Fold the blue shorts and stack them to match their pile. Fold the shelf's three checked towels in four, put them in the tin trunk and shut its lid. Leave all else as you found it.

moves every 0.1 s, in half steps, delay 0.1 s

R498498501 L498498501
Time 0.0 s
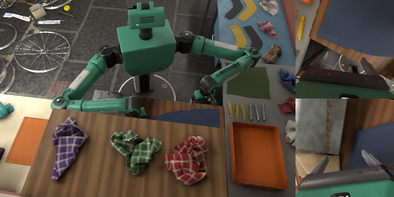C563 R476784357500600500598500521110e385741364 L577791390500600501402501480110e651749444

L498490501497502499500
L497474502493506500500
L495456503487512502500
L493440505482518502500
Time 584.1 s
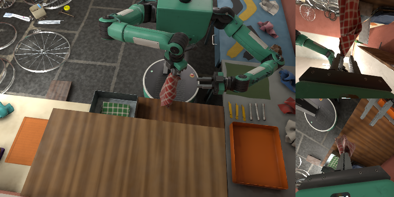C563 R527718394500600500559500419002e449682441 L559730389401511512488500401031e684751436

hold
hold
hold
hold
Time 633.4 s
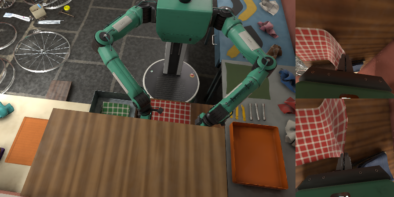C563 R498785349522593470485473405002e436705440 L556783338453587484485474404002e650724409

R501498519496500501500 L504498524486502505500
R503498529493500500500 L507498539481502508500
R502500535493500500500 L508496548478502510500
R503502537491500501500 L506500552476502511500
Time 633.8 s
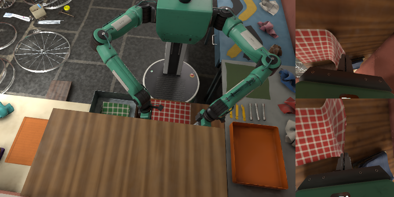C563 R498785354521592467485469406002e434703441 L557783343449583476485464408002e657724412

R504504538492500503500e492484510 L506502552476504511500e548504528
R503510539494500502500e492486510 L507512549478504510500
R502516542493500500500 L507518546480504509500
R505520543493500500500e482506512 L505524547480504509500
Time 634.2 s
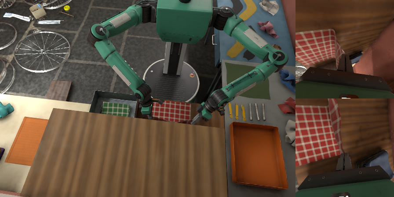C563 R499787362520590462485464408002e431699445 L558785354442573464487448416002e668725418

R505518543493500500500e478522510 L505524547480504509500
R505522543494500502500e480524509 L507526546479506505500
R505526543493498500500e487516506 L506528544480506499500
R504530541493498500500e489516505 L506532544481506494500
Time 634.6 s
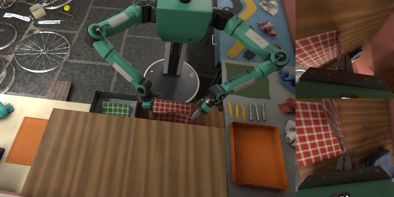C563 R500792370520588457486459410002e427701448 L560790363437564456487435425002e676732424

R504530541e482534505 L505534543483506490500e510546515
R505532543497500499500e477550509 L505534543483504490500e509556520
R504532541494500499500 L505534543483504490500e511560524
R505530540493500500500 L505532543483506492500e512560528
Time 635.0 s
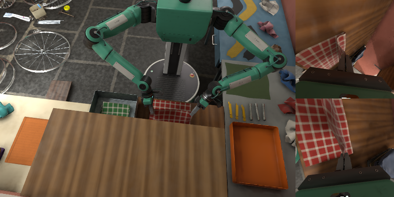C563 R501799379520587454486456411002e422707450 L561798372440562450480427434002e680741429

R505530543493498500500 L506532544484508494500e513560533
R506532544494498499500 L506532544485508496500e515558536
R505532543494500499500 L506532544485510496500e514556539
R505530543494500499500 L506532544483510497500e514552541
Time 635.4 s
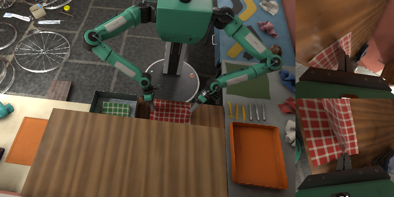C563 R503806388521584450486452413002e419714452 L562805382439559447473421445002e683754436

R505530543493500500500 L506532544483510500500e515546543
R506528544493498500500 L508530543481508501500e514548549
R506526544493500500500 L506528544478508500500e513552554
R505522540496500501500 L505524543478508500500e512546553
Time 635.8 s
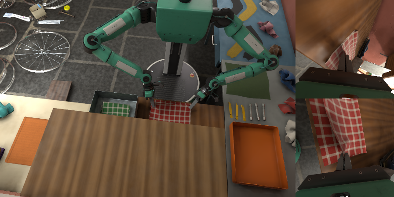C563 R504812397522582447487448415002e416723455 L564812391436552444469415457002e686765446

R504518534496500501500 L506520537479508502500e510540551
R504512527 L505514528484506501500e507536546
R504508519497500499500 L504510519488504501500e504528534
R501502509498500501500 L501504512e500516517
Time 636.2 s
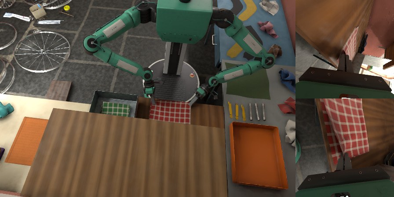C563 R505816403521580444487446417002e414729456 L565815398432543441468410471002e689773457

hold
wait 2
R499498503
hold
R501500504 L501498504498500501500
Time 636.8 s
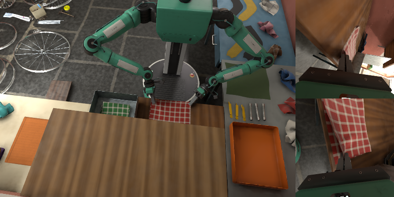C563 R505816404521580444487446417002e414729456 L565816398432543440468409472002e689775459

R500500507 L500500507497500502500
R501500512 L502500511497500502500
R502502513 L502500513496500505500e501516523
R501502512 L502500513e499520527
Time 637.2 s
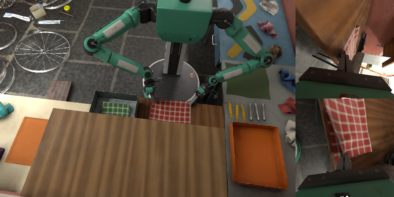C563 R505816405521580444487446417002e414730457 L565816400431541440469409473002e689777461

R502502511 L501502512497500502500e498520526
R501502509 L501500509497500502500
R500500507 L500500507
L501498504498500501500
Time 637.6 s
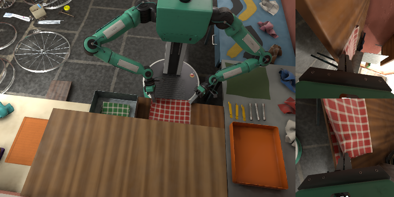C563 R506817407521580444487446417002e414731457 L566817402430538439472407475002e690780466

R499500503 L499498503
hold
hold
R499498498 L499498498
R498498494497500499500 L498498494
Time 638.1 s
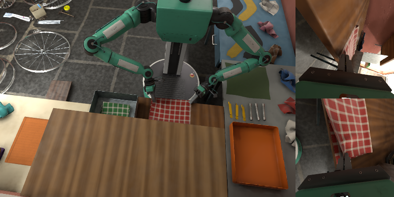C563 R506817407521580444487446417002e414731457 L566817402430537439472407475002e690780467

R499498488496500501500 L498498487502500499500
R497498485494500502500 L499498484502500496500
R497498485 L499496484
R498498487496500501500 L498496487502500499500
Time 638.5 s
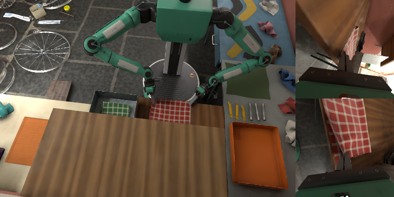C563 R505817405520579442487444418002e414732457 L565817399431539439471408474002e689780464

R499496491496500501500 L499498491502500499500
R499498496 L499500496
R499498498497500499500 L501498497
hold
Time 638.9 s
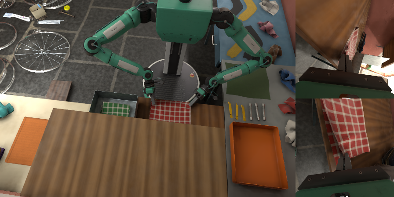C563 R505817403520578440487442420002e414732457 L565817397431540440470409473002e688779462

hold
hold
R498488494503500501500 L499486496504498499500
R497476485504500499500 L497474485512496499500
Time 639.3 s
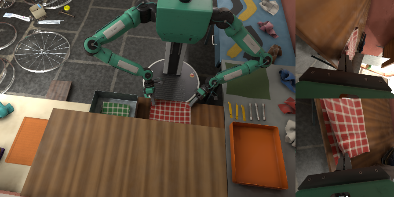C563 R505817402520577440487441420002e414733457 L565816397431541440470409473002e688778462

R496462473506500498500 L496460476519492499500
R496454466506500498500e508446490 L494452470524490500500e497480468
R495448465507500500500 L493446468526490499500e490452439
R495448465509500499500 L493444468526490499500e489442430
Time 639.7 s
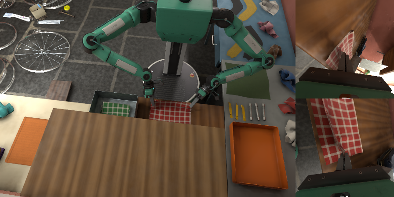C563 R504808396521580444487445417002e415724456 L564808391435550443472414458002e687774455

R495450460509500499500 L494444463526490502500e488448440
R495452457509500499500 L494448463525490505500
R496454455508500502500 L495452457522490507500
R495458450508502502500 L493456451521492510500
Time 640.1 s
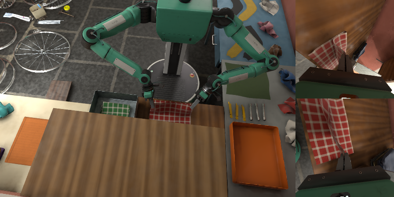C563 R503799387522584450487451414002e417713454 L563797382438559448477423441002e685763442

R493460447508502502500 L491458451520492511500
R493462447507502503500e526468482 L491458451518492512500
R493466447507502500500e526474482 L492462450517492508500
R492472445507500500500 L493468447519494504500
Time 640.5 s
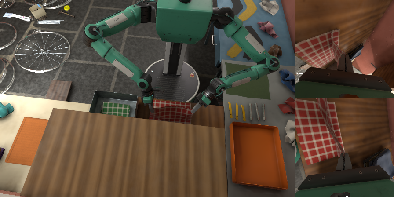C563 R501791375520587455486457411002e422705451 L561788371437561453486431429002e681758436

R491480444507500500500 L492476442522494497500
R492484442509500499500 L489482442522496493500
R493488447509500499500 L490484446519496492500e454476454
R494490456506500498500 L494486456517496493500e460478462
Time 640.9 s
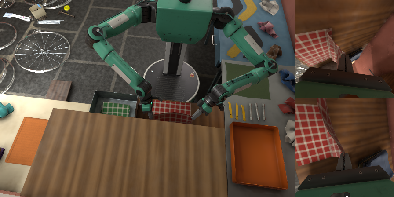C563 R499787363520590461486463408002e427703447 L559784358440570461487444419002e673754427

R496492469504500499500 L496490469513496494500e466486472
R496492481 L496492481507498495500e475492481
R499500498 L499502498500500500500
R501508516497502499500 L503510515493502505500
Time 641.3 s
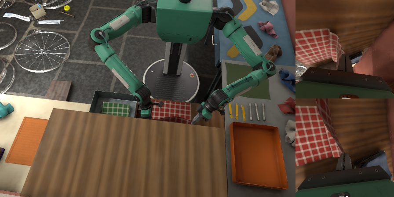C563 R498786356521591463486465407002e430705444 L558782352444575465487450414002e667750421

R504516531494500502500 L505520533486502507500
R505518540491500501500 L507524542480504509500
R503522544493500500500 L506528544478506507500
R505522543493500500500e491498508 L506528544479506505500
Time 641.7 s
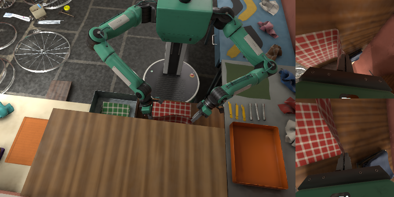C563 R499790363520589459486461409002e428705446 L559787359439568459488440421002e672754426

R504528541 L506530544482506498500
R505530543496500501500 L506534544483506492500
R506532544494498499500 L505534543483506490500e511516519
R505532543494498499500 L505536543483504490500e511516519
